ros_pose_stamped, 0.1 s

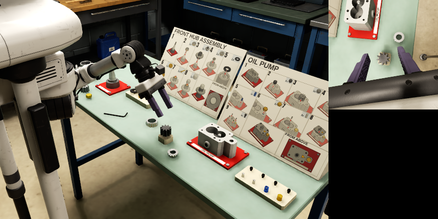R 576 -115 141, 13 -54 -83, -97 -24 0, 58. Base. Camera -131 -783 717, 62 59 -51, 69 -72 1
pose: {position: {x: 0.5757, y: -0.1145, z: 0.1413}, orientation: {x: 0.755, y: -0.588, z: 0.229, w: 0.179}}
gripper: {position: 0.0582}
base: {forward: 0.0000, left: 0.0000, turn_left: 0.000}

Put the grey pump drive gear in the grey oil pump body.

pose: {position: {x: 0.5799, y: -0.1092, z: 0.1338}, orientation: {x: 0.754, y: -0.588, z: 0.232, w: 0.179}}
base: {forward: 0.0000, left: 0.0003, turn_left: 0.000}
